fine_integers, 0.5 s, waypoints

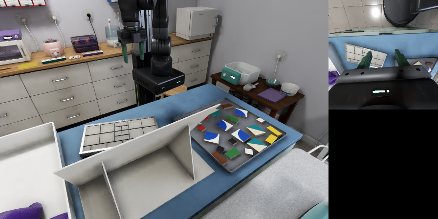R 264 -321 264, 0 -1 -100, 9 100 -1, 67. Base. Camera 944 -711 541, -62 52 -58, 64 77 1
26351,-32109,26406,-1393,-31382,94,6674,0,0,0

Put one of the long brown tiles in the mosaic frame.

38915,-17603,26429,-3242,-31205,-34,6674,18,8,1
